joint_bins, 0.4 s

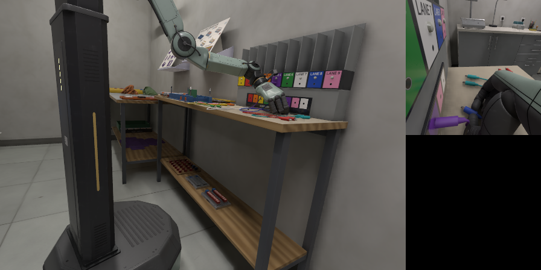R joints 31 24 61 -45 -70 122, 555 -452 849, 37 -33 -87, -67 -75 0, 1, tips 22 40 129, 24 67 131, 8 53 90, -13 48 80. Torso joints 751. Base. Camera -310 -827 934, 69 69 -23, 72 -69 7

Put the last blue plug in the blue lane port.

129 124 139 130 125 121 1 129 136 126 130 121 126 128 128 123 128 128 123 128 128 128 128
